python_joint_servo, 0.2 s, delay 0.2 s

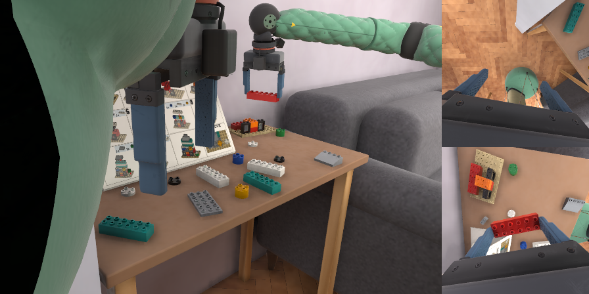R joints 97 47 -89 104 -90 100 -48, 777 -241 919, 3 -13 -99, -97 -25 0, 94. L joints 80 93 -52 141 112 -106 76, 406 434 995, 0 -1 -100, 41 -91 0, 110. Torso joints 478. Base. Camera 177 645 1113, 62 -71 -34, -75 -66 3
right.servo_j([1.699, 0.821, -1.547, 1.812, -1.562, 1.750, -0.839])
right.gripper.move(0.094)
left.servo_j([1.391, 1.617, -0.906, 2.460, 1.962, -1.856, 1.321])
left.gripper.move(0.110)
torso.move(0.478)
base.move(0.000, 0.000, 0.000)

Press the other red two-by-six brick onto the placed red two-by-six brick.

right.servo_j([1.677, 0.859, -1.536, 1.646, -1.634, 1.657, -1.670])
right.gripper.move(0.085)
left.servo_j([1.389, 1.619, -0.908, 2.459, 1.960, -1.855, 1.319])
base.move(0.000, 0.000, -0.001)
